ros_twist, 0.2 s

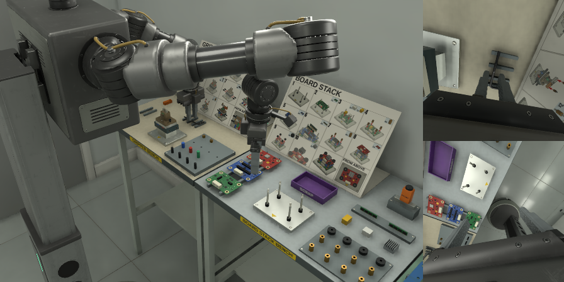R 399 -319 1102, 0 0 -100, -71 -71 0, 110. L 570 285 897, 0 0 -100, 99 11 0, 21. Base. Camera -247 -1032 1774, 48 69 -54, 82 -58 -1

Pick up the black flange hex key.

right_twist: {linear: {x: 0.000, y: 0.000, z: 0.000}, angular: {x: 0.00, y: 0.00, z: 0.00}}
right_gripper: {position: 0.110}
left_twist: {linear: {x: -0.001, y: 0.004, z: -0.026}, angular: {x: -0.03, y: 0.06, z: -0.04}}
left_gripper: {position: 0.021}
cmd_vel: {linear: {x: 0.000, y: 0.000}, angular: {z: 0.00}}
